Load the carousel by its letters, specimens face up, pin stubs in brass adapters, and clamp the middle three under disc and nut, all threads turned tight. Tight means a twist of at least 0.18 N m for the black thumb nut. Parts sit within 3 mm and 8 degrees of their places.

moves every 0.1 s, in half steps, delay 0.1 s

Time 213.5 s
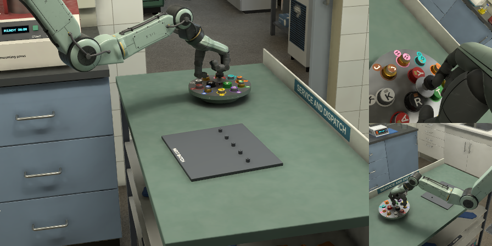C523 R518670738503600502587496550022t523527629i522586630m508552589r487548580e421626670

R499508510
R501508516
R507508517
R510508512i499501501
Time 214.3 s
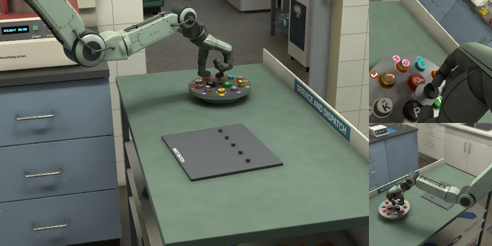C523 R521671741503600502586496550021t523527629i523583630m508552589r487548580e425623673

R511506483
R505506482i499505502
R498508482
R492508484i499503502
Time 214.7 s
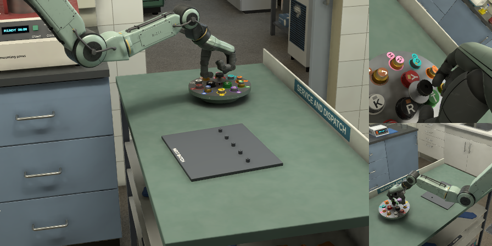C523 R522671739503600502586496550022t523527629i522586630m508552589r487548580e425623672

R487508487
R485508491
R482510498i499500501
R482510505i500498501
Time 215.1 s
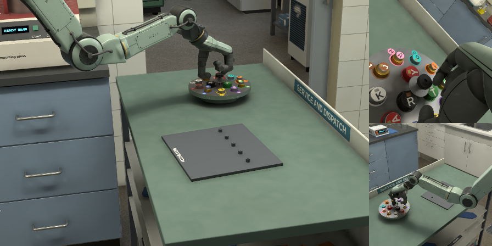C523 R520670736504600502586496550024t523527629i522589631m508552589r487548580e422625670

R483510511
R487510516i500497500
R490510521i500496500
R495510522
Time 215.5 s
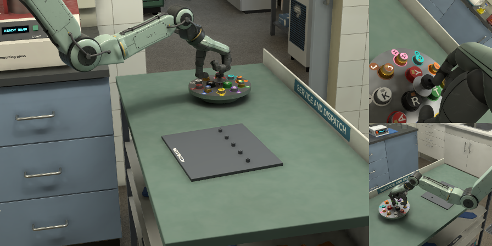C523 R518670738503600502587496549024t523527629i522589631m508552589r487548580e422625671

R502510521i500495500
R505508516i500496500
R510508512
R513508508
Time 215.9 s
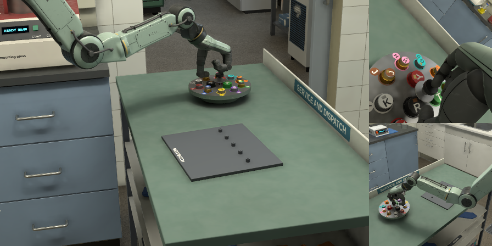C523 R520671740503600502587496550020t523527629i523581630m508552589r487548580e424624672

R514506503i499504501
R512506497i499506502
R508506487i498507502
R504506481i498507502
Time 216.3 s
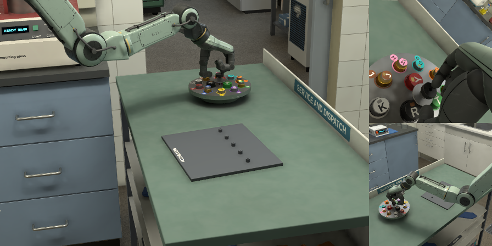C523 R522671740503600502586496550021t523527629i523582629m508552589r487548580e425623672

R498506479
R493506483i499504502
R488508486
R485508491
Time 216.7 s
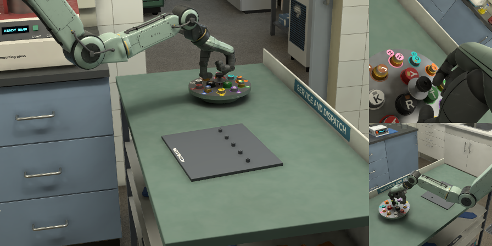C523 R521671737503600502586496550024t523527629i522589630m508552589r487548580e424625670

R480508499
R481506508i500497500
R483504514
R483506518i501493499
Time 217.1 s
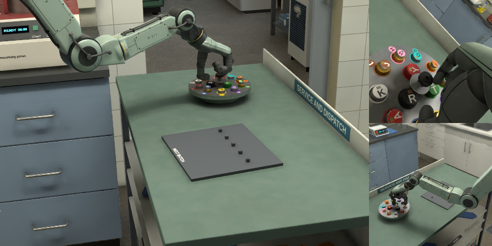C523 R519671736503600502587496549026t523527629i521592632m508552589r487548580e422626670

R483506521i501491498
Ri501490498
Ri502488497
R483506521i502487496
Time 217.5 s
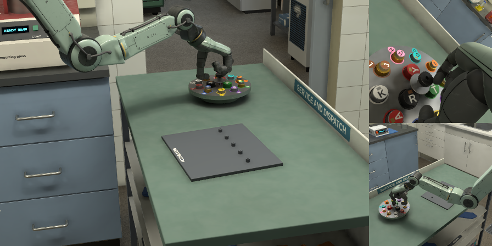C523 R519671736503600502588496548026t523527629i521592632m508552589r487548580e422626670

Ri502486496
Ri502486495
R482506519i502487496
R483506518i502489496
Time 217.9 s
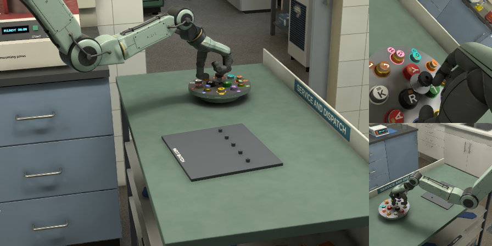C523 R519671736503600502588496547023t523527629i522587631m508552589r487548580e421626670

R483498518
R486488519i502489496
R504480531i502489496
R520476542i501493497
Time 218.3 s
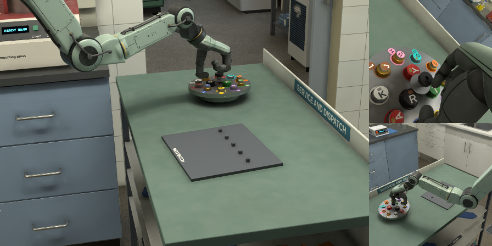C523 R519669740502600502587497549018t523527629i524577627m508552589r487548580e423625672

R529484526i499506502
R527494511i498508503
R517498501i499507503
Ri499504501
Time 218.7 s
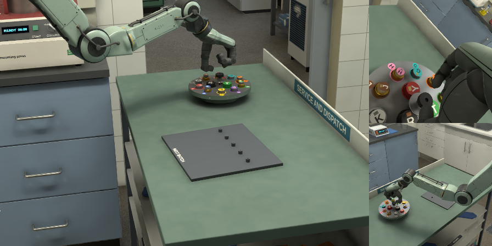C523 R524667743502600501586497550021t523527629i523584630m508552589r487548580e428621675

hold
R497500502
R498500504
R499500503
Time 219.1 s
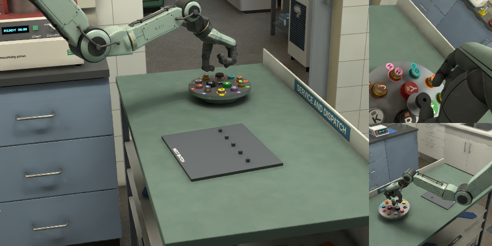C523 R524667743503600502586497550022t523527629i522586630m508552589r487548580e428621675

Rt500499501i500501503m500500502
Rt500494509i500509512m499501514
Rt501479518i503524519m498512537
Rt499469517i503533514m499545553
